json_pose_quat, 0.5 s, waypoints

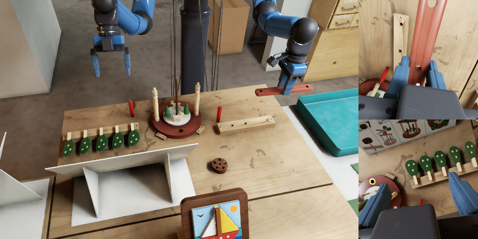R 608 -379 1178, 43 0 -90, 0 -100 0, 94. L 659 226 1111, 0 0 -100, 100 6 0, 30. Base. Camera 1410 -214 1735, -71 6 -71, 8 100 0
{"right": {"position": [0.608, -0.379, 1.178], "rotation": [0.001, 0.976, 0.002, 0.218], "gripper": 0.094}, "left": {"position": [0.659, 0.226, 1.111], "rotation": [0.000, -0.684, -0.730, 0.003], "gripper": 0.030}, "base": [0.000, 0.000, 0.000]}

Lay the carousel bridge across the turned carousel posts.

{"right": {"position": [0.607, -0.379, 1.179]}, "left": {"position": [0.621, 0.051, 1.101], "rotation": [-0.019, -0.675, -0.737, 0.020], "gripper": 0.001}}
